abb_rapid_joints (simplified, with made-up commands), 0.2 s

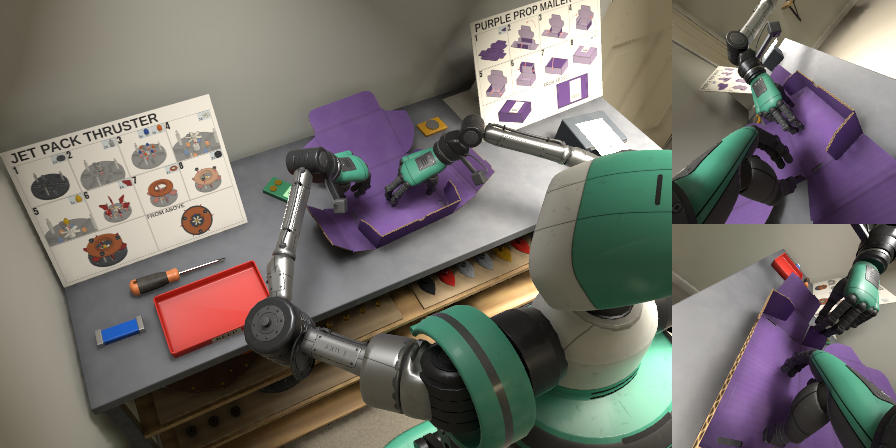R joints 73 36 -70 87 87 -58 -42, 556 -46 17, 16 0 -99, 14 99 2, 79, tips 13 -1 124, 24 94 125, 6 93 125, -10 41 65, -21 39 58. L joints 71 40 -57 85 92 -68 -57, 579 108 79, 24 -4 -97, -5 100 -5, 17, tips 15 -31 125, 24 -63 125, 7 -63 125, -10 -39 63, -21 -39 58. Torso joints 238. Base. Camera -149 503 1035, 55 -27 -79, -43 -90 1
T_ROB_R: MoveAbsJ [73.0,36.2,-70.3,86.9,87.4,-57.9,-42.4], v10, fine, tool0;
T_ROB_R: g_MoveTo 79.1;
T_ROB_R: Set_thumb [13.0,-0.5,124.3];
T_ROB_R: Set_index [23.7,93.8,125.4];
T_ROB_R: Set_middle [6.3,93.4,125.3];
T_ROB_R: Set_ring [-9.6,40.6,64.5];
T_ROB_R: Set_little [-21.4,39.3,58.2];
T_ROB_L: MoveAbsJ [70.9,40.4,-56.6,85.5,92.2,-67.8,-56.6], v10, fine, tool0;
T_ROB_L: g_MoveTo 17.2;
T_ROB_L: Set_thumb [14.7,-30.8,124.8];
T_ROB_L: Set_index [23.7,-62.8,124.8];
T_ROB_L: Set_middle [6.6,-63.1,125.4];
T_ROB_L: Set_ring [-9.7,-39.1,63.3];
T_ROB_L: Set_little [-21.2,-38.9,58.4];
Set_torso [238.0];
Set_base [0.0,0.0,0.0];

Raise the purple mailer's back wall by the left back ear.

T_ROB_R: MoveAbsJ [72.5,35.8,-70.9,86.0,87.0,-57.4,-42.8], v40, fine, tool0;
T_ROB_R: g_MoveTo 78.2;
T_ROB_R: Set_thumb [15.2,0.7,124.6];
T_ROB_R: Set_index [23.7,93.5,125.2];
T_ROB_R: Set_middle [6.3,93.0,125.3];
T_ROB_R: Set_ring [-9.6,40.6,64.6];
T_ROB_R: Set_little [-20.9,39.3,58.0];
T_ROB_L: MoveAbsJ [70.0,40.3,-55.4,83.9,94.1,-67.4,-58.6], v40, fine, tool0;
T_ROB_L: g_MoveTo 16.6;
T_ROB_L: Set_thumb [15.0,-30.9,124.9];
T_ROB_L: Set_index [23.7,-62.0,124.8];
T_ROB_L: Set_middle [6.6,-63.2,125.4];
T_ROB_L: Set_ring [-9.7,-39.2,64.8];
T_ROB_L: Set_little [-20.7,-39.3,59.6];
Set_base [0.1,-0.1,0.0];
